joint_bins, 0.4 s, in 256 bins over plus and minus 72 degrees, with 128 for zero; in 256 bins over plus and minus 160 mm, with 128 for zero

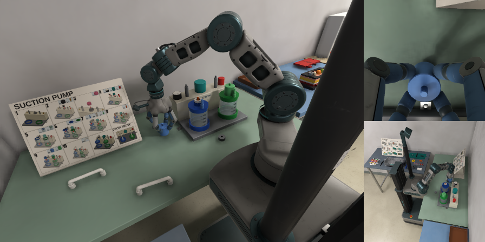R joints 41 -89 38 85 0 57 92, 489 222 55, 0 0 -100, 72 -70 0, 40, tips 0 -30 157, 30 0 157, 0 29 157, -30 0 157. Torso joints 585. Base. Camera -130 376 534, 75 -30 -59, -43 -90 -9

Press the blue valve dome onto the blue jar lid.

131 129 106 131 128 147 124 38 128 136 124 116 128 120 128 117 120 140 128 121 128 128 128 128
